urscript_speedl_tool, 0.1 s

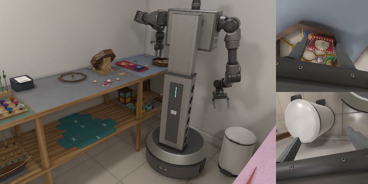R 764 888 1734, 12 90 -41, -76 35 55, 110. L 228 575 2249, -1 100 1, 62 0 78, 66. Base. Camera 1423, 1 40 92, 100 -3 0

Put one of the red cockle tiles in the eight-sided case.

speedl(in_tool([0.000, 0.000, 0.000, 0.00, 0.00, 0.00]), a=5) # right
rq_move(0) # right
speedl(in_tool([-0.234, -0.100, 0.008, -0.02, 0.04, 1.49]), a=5) # left
rq_move(107) # left
set_base([0.000, 0.000, 0.00])
